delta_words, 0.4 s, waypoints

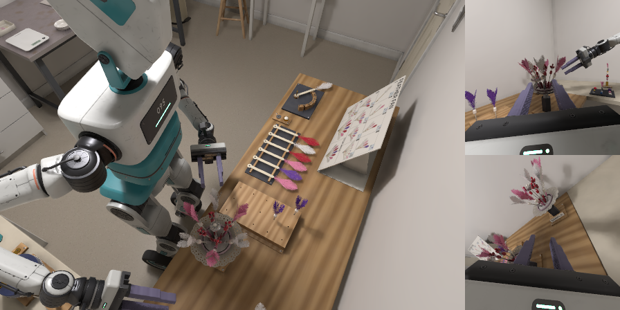R -175 814 103, 86 50 -6, -46 75 -47, 40. L -76 825 470, 14 -14 -98, -99 -7 -14, 50. Base. Camera 1006, -1 82 58, 100 1 0

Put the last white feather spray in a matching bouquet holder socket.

done
